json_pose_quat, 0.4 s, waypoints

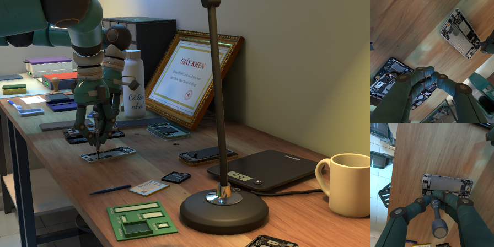R 501 -84 56, 1 0 -100, 94 34 1, 3, tips 0 -9 145, 12 9 146, -12 13 145. L 562 49 56, -29 -12 -95, -70 -65 29, 0, tips 0 6 145, 12 -4 146, -12 -3 146. Base. Camera 172 -1256 391, 43 87 -25, 90 -45 -2
{"right": {"position": [0.501, -0.084, 0.056], "rotation": [0.005, 0.573, 0.819, 0.002], "gripper": 0.003, "thumb": [0.000, -0.009, 0.145], "index": [0.012, 0.009, 0.146], "middle": [-0.012, 0.013, 0.145]}, "left": {"position": [0.562, 0.049, 0.056], "rotation": [0.112, 0.903, -0.400, -0.109], "gripper": 0.000, "thumb": [0.000, 0.006, 0.145], "index": [0.012, -0.004, 0.146], "middle": [-0.012, -0.003, 0.146]}, "base": [0.000, 0.000, 0.000]}

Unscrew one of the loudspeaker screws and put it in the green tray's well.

{"right": {"position": [0.501, -0.085, 0.060], "gripper": 0.000, "thumb": [0.000, 0.005, 0.138], "index": [0.012, 0.005, 0.144], "middle": [-0.012, -0.004, 0.137]}, "left": {"thumb": [0.000, 0.004, 0.144], "index": [0.012, -0.002, 0.145], "middle": [-0.012, -0.002, 0.146]}}
